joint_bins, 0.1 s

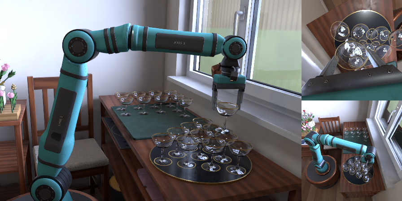R joints -14 10 84 0 87 -100, 736 170 1004, -1 1 -100, -91 -40 1, 86. Base. Camera 743 -934 1295, -26 93 -25, 96 28 3

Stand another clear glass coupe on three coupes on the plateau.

129 128 128 128 127 126 190 128 128 128
